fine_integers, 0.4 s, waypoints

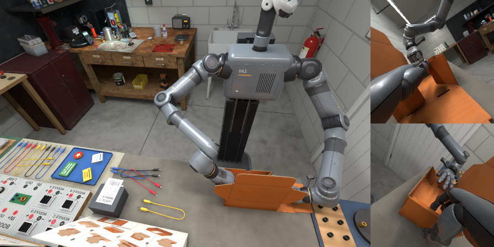R 521 -110 55, 1 5 -100, -1 100 5, 17, tips 17 23 123, 26 69 124, 6 44 70, -13 40 66. L 502 96 2, -12 -52 -85, -4 85 -52, 26, tips 49 -105 74, 33 -142 96, 6 -153 101, -22 -145 95. Base. Camera 920 -190 831, -70 -15 -70, -16 99 -4
52133,-11034,5456,-112,31268,721,1687,1706,2311,12335,2556,6929,12448,560,4366,6987,-1309,4000,6644,50217,9641,151,94,-29049,8185,2601,4924,-10525,7353,3330,-14250,9645,560,-15301,10124,-2198,-14506,9546,0,0,0

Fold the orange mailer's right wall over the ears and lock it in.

52167,-11322,6313,-14,31468,586,1775,1715,2285,12338,2547,6938,12446,560,4485,7904,-1333,4026,6592,50265,9705,-399,19,-29018,8134,2748,5225,-10426,7465,3311,-14239,9701,560,-15315,10108,-2200,-14419,9692,5,0,-7
